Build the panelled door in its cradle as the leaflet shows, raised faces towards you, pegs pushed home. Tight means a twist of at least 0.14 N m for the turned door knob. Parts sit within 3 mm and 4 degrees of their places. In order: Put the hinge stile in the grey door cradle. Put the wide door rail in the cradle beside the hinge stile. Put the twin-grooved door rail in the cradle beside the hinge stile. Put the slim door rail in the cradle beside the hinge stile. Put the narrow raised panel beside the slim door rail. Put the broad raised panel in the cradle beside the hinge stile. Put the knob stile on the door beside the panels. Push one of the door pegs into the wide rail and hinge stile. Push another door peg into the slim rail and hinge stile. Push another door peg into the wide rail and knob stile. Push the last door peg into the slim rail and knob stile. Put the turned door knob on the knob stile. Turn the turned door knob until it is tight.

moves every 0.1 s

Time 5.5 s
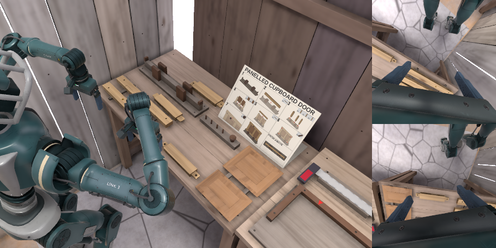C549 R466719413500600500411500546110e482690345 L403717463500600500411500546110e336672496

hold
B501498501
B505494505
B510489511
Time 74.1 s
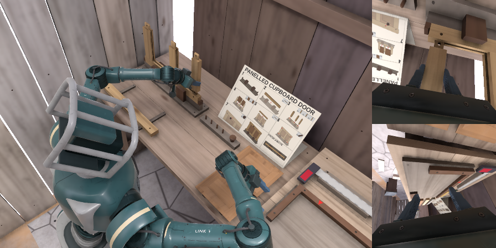C549 R573744372567568470542499591073e545688317 L515744530560562551435500576044e407711498

L500505500
L500505500
L500505500
L500505500
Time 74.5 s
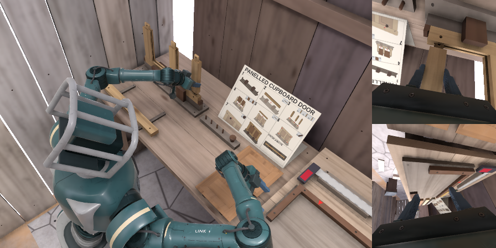C549 R573744372567568470542499591073e545688317 L515747530560562551435500576044e407712497

L500505499
L500505499
L500505500
L500505500
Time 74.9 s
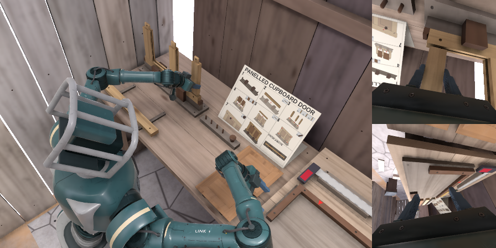C549 R573744372567568470542499591073e545688317 L515749530560562551435500576044e407713497

L500505500
L500505500
L500505500
L500505500
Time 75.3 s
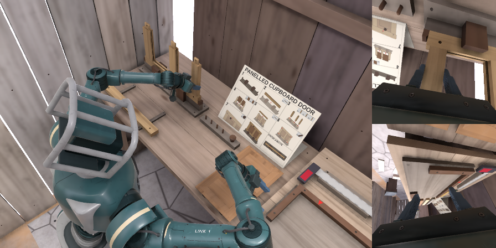C549 R573744372567568470542499591073e545688317 L515751529560561551435501576044e407714497

L500507500
L500509500
L500511500
L500512500500500501500
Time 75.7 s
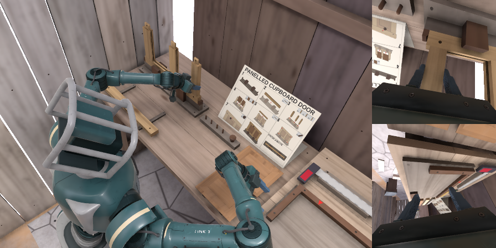C549 R573744372567568470542499591073e545688317 L515751529561560552435501576044e406714497

hold
hold
L501501501500500500500
hold
hold
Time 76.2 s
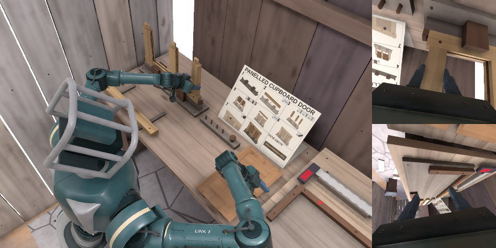C549 R573744372567568470542499591073e545688317 L515751530561560552435501576044e406714497

hold
L500500500
hold
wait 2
L500500500500500500525
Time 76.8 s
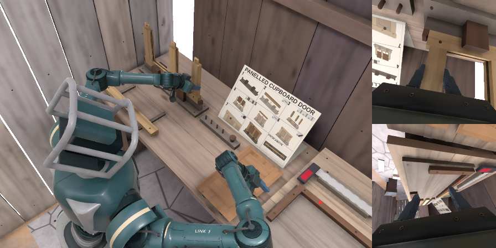C549 R573744372567568470542499591073e545688317 L515751530561560552435501576044e406714497

hold
hold
hold
hold
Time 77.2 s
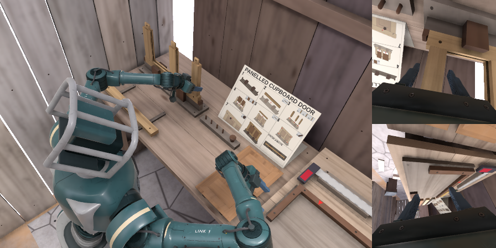C549 R573744372567568470542499591073e545688317 L515751529561560552435501576069e406714497

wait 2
L498503499499500501500
L494508496499500502500
L486505489
L478496482
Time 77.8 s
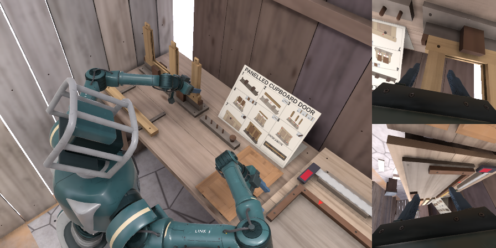C549 R573744372567568470542499591073e545688317 L512753527560561551435500576069e404715498

L473489477
L471486475
L474488478499500501500
L480490484
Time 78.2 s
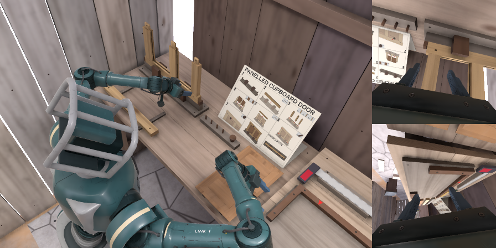C549 R573744372567568470542499591073e545688317 L501748518560561551435500576069e393713497

L489494491
L496497496
hold
L500500500
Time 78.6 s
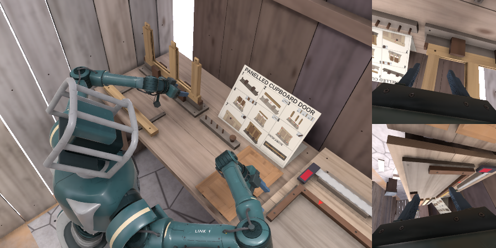C549 R573744372567568470542499591073e545688317 L498746515560562551435500576069e390712497

hold
R500498500 L500498500
R500493500e500493500 L500493500e500492500
R500486500e500486500 L500486500e500484500
R500480500e500480500 L500480500e500479500
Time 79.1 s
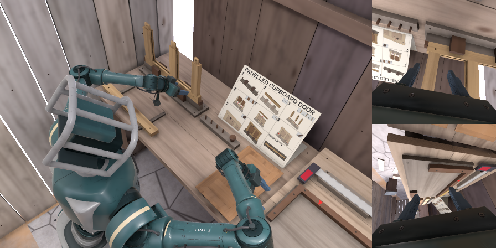C549 R573741372567568470542499591073e545685317 L498743515560562551435500576069e390709497

R500475500e499478499 L500476500e500478500
R500475500e499478499 L500475500e500479500
R500478500e500480499 L500478500e500480500
R500479500e500480500 L500480500e500480500
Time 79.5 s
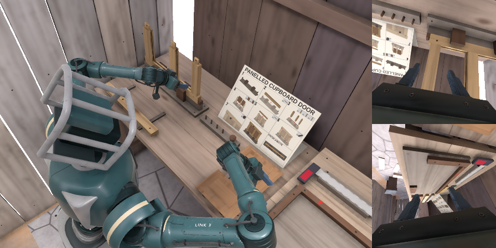C549 R573731372567568470542499591073e544676316 L498733515560562551435500576069e390700497

R500481500e500480500 L500481500e500481500
R500481500e500480500 L500481500e500481500
R500482500e500481500 L500482500e500480500
R500483500e500482500 L500483500e500481500
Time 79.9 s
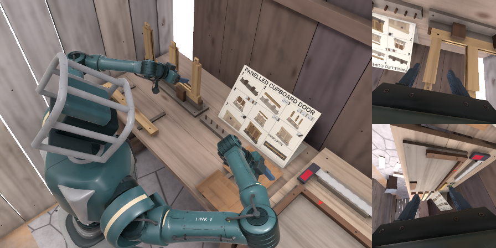C549 R573722372567568470542499591073e544667316 L498724515560562551435500576069e390692497

R500482500e500482500 L500482500e500483500
R500481500e500482500 L500482500e500482500
R500481500e500482500 L500482500e500482500
R500483500e500482500 L500482500e500482500
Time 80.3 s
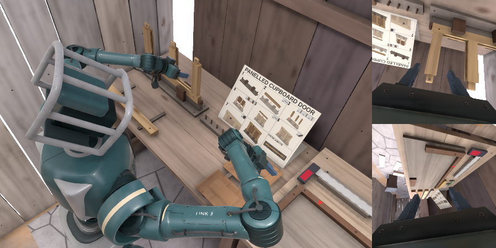C549 R573716372567568470542499591073e544660316 L498718515560562551435500576069e390684497

R500483500e500482500 L500483500e500483500
R500485500e501483501 L500485500e500483500
R500490500e501486501 L500490500e500485500
hold
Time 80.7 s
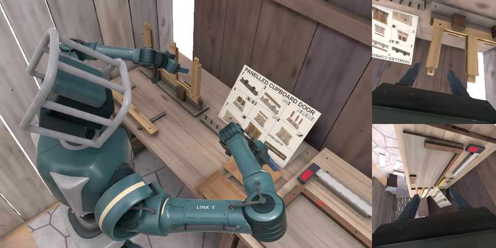C549 R573708372567568470542499591073e545652317 L498711515560562551435500576069e390677497

hold
hold
hold
hold
L500500500
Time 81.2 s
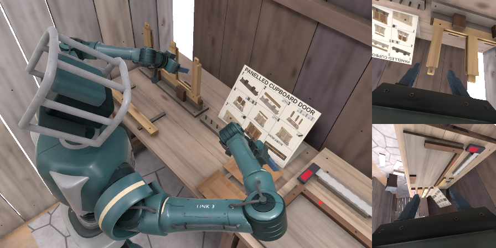C549 R573709372567568470542499591073e545652317 L498711515560562551435500576069e390677497

L502503497498500499500
L506508491494500497500
L510514483489500496500
L513520474483500494500e506502501
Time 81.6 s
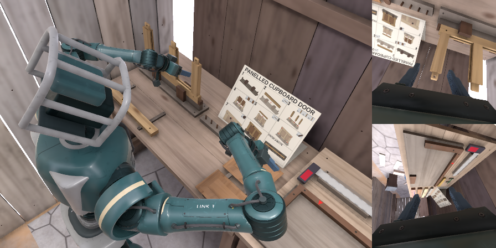C549 R573709372567568470542499591073e545652317 L501715510562565544435512575069e391678497

L516525466478499493500e509503501
L518528458472498492500e511504501
L519532450466497492500e513507501
L518532443461494493500e516511500
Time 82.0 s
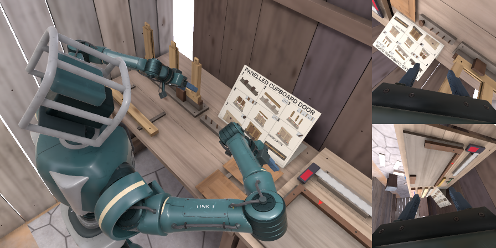C549 R573709372567568470542499591073e545652317 L508728491569570516436549559069e396679497

L517532437456492495500e516512500
L515528433452489496500e518511499
L513526431448486499500e520513498
L511521430445484502500e520515497
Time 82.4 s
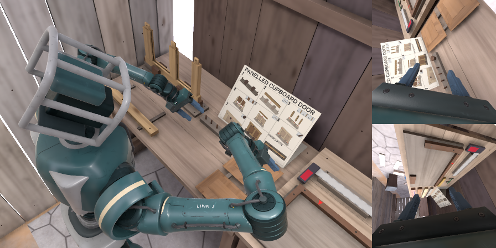C549 R573708372567568470542499591073e545652317 L514739463572566478433574499069e404685497

L510516433443482506500e520517496
L508512437442480509500e520518495
L508509443441478512500e519518494
L507508450441477515500e519518493
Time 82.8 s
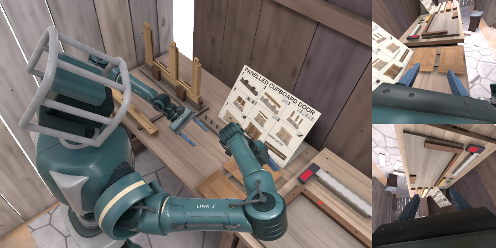C549 R573709372567568470542499591073e545652317 L518743440574548454435539435069e412692495

L507508458443477518500e518519492
L507509465445477519500e517520491
L507510472447477519500e516519490
L506513479450478519500e514519490
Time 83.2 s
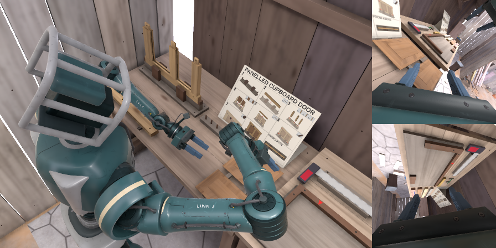C549 R573708372567568470542499591073e545652317 L521748423582526450467450420069e420700491

L505514485454479518500e513517490
L503517489459479518500e511516490
L502518493464481516500e510514490
L500518495468483514500e509512491
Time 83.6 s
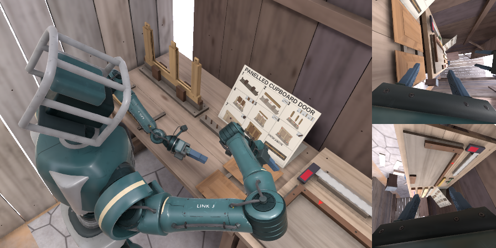C549 R573708372567568470542499591073e545652317 L522754419589521460500411454069e425707487

L499517496473485512500e508511492
L499515497478487510500e506509493
L499512498483489508500e505507494
L499509500489492505500e503505496
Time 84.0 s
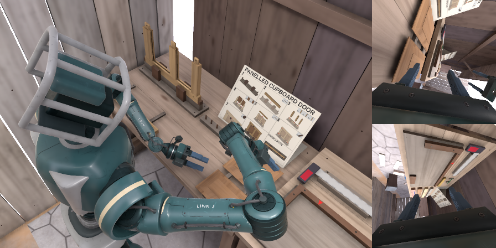C549 R573708372567568470542499591073e545652317 L522761418593523471521403491069e427711484

L499506500494496503500e502503498
Le501501499
hold
L499500500500500500500
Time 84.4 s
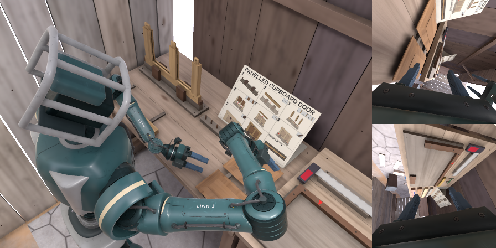C549 R573708372567568470542499591073e545652317 L522762418593524472523403495069e428712483

hold
L500500500
hold
L500499500500500500540
L500500500500500500540
